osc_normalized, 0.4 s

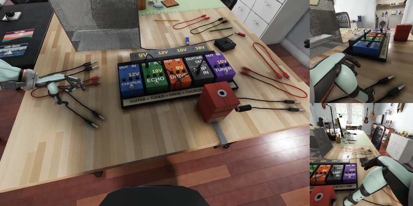R 441 -372 270, 18 62 -76, 96 -27 0, 81, tips 13 -10 103, 18 89 104, 3 90 105. L 482 268 70, -36 -54 -76, -82 57 -1, 41, tips 13 -3 98, 12 -76 99, 5 -37 62. Base. Head -1 44. Camera 192 -2 473, 54 -2 -84, -2 -100 1

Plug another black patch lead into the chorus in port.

[0.000, 0.000, 0.000, 0.000, 0.000, 0.000, -1.00, 0.000, 0.000, 0.000, 0.000, 0.000, 0.000, 0.000, 0.000, 0.000, -0.001, 0.006, -0.056, 0.005, 0.012, -0.001, -0.01, 0.000, 0.000, 0.000, 0.000, 0.000, 0.000, 0.000, 0.000, 0.000, 0.000, 0.000, 0.000, 0.000, 0.000]
